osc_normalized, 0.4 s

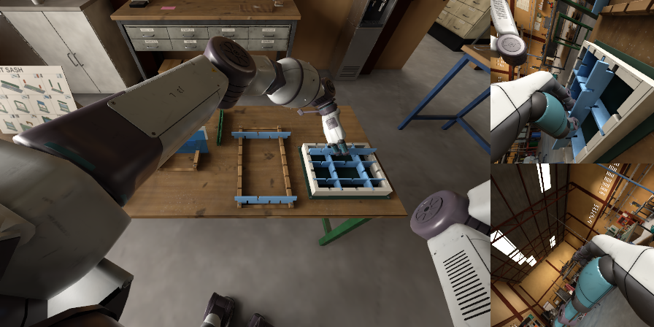R 513 -531 1575, 75 -64 15, -66 -69 30, 119, tips 21 -14 152, 30 130 154, 6 130 155. L 795 -141 835, 17 -59 -79, 92 38 -8, 1, tips 22 -48 152, 33 -69 153, 8 -70 154. Base. Head 24 55. Camera 184 29 1427, 53 23 -82, 41 -91 0

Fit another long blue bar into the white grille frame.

[0.000, 0.000, 0.000, 0.000, 0.000, 0.000, -1.00, 0.000, 0.000, 0.000, 0.000, 0.000, 0.000, 0.000, 0.000, 0.000, -0.003, 0.002, -0.062, 0.000, 0.000, 0.000, 1.00, 0.000, 0.000, 0.000, 0.000, 0.000, 0.000, 0.000, 0.000, 0.000, 0.000, 0.000, 0.000, 0.000, 0.000]
